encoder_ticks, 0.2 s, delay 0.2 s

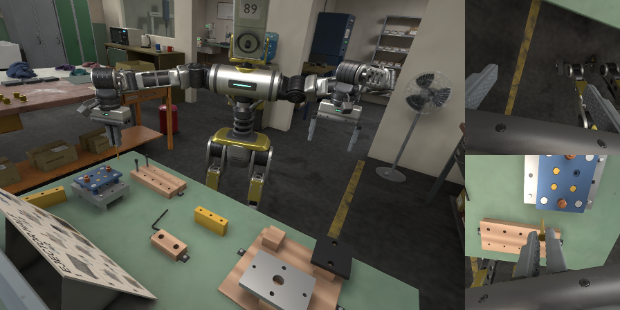R joints 78 56 -64 87 -97 106 26, 480 -343 209, -1 1 -100, 4 -100 -1, 9. L joints 142 71 -125 112 110 -98 22, 365 340 292, 0 0 -100, -26 -97 0, 110. Torso joints 468. Base. Camera 1112 176 590, -87 -16 -47, -23 97 9
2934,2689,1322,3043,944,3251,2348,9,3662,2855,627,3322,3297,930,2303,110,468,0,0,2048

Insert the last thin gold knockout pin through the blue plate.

2951,2630,1295,2785,880,3198,2025,0,3662,2855,627,3322,3297,930,2303,110,468,0,0,2048
